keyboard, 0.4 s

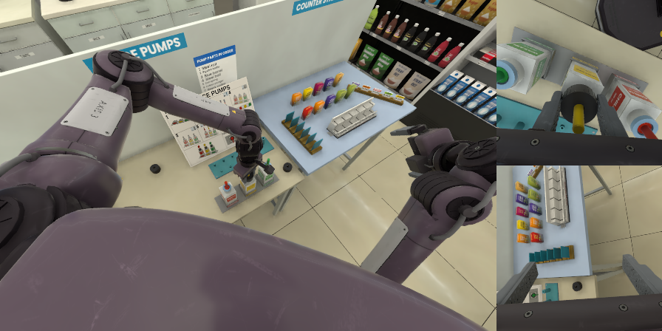R 411 389 260, 20 77 61, 44 49 -75, 110. L 0 658 330, 0 100 0, -65 0 -76, 43. Base. Camera 1580, 0 87 50, 100 0 0

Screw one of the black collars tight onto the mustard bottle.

L> a2 s1 e44 x6
